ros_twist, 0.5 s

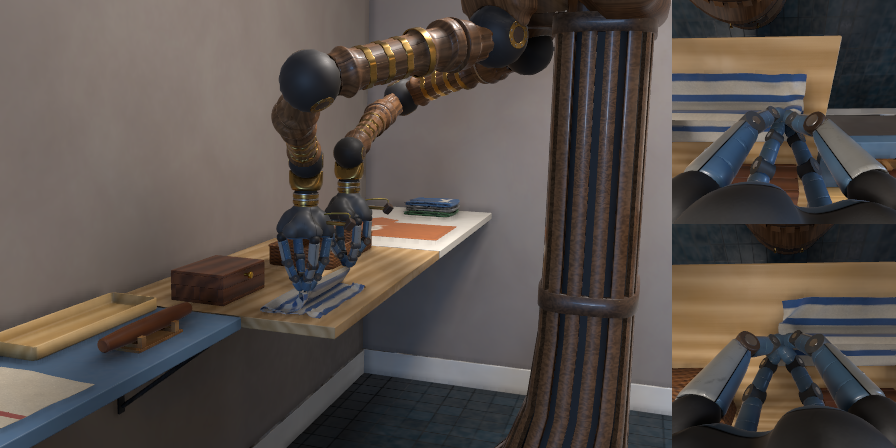R 499 -35 71, 0 0 -100, 71 70 0, 0, tips 0 -11 178, 10 -1 179, -2 2 173, -14 1 180. L 501 247 71, 1 0 -100, -70 72 -1, 0, tips 0 9 180, 11 2 182, -1 -9 183, -11 -1 183. Base. Camera -209 1913 494, 35 -92 -16, -93 -36 1

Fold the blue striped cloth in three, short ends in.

right_twist: {linear: {x: -0.077, y: 0.000, z: -0.081}, angular: {x: 0.00, y: 0.00, z: 0.00}}
right_gripper: {position: 0.000}
right_thumb: {thumb_x: 0.000, thumb_y: 0.000, thumb_z: 0.000}
right_index: {index_x: 0.000, index_y: 0.000, index_z: 0.000}
right_middle: {middle_x: 0.000, middle_y: 0.000, middle_z: 0.000}
right_ring: {ring_x: 0.000, ring_y: 0.000, ring_z: 0.000}
left_twist: {linear: {x: -0.076, y: 0.001, z: -0.081}, angular: {x: 0.00, y: 0.00, z: 0.00}}
left_gripper: {position: 0.000}
left_thumb: {thumb_x: 0.000, thumb_y: 0.000, thumb_z: 0.000}
left_index: {index_x: 0.000, index_y: 0.000, index_z: 0.000}
left_middle: {middle_x: 0.000, middle_y: 0.000, middle_z: 0.000}
left_ring: {ring_x: 0.000, ring_y: 0.000, ring_z: 0.000}
cmd_vel: {linear: {x: 0.000, y: 0.000}, angular: {z: 0.000}}
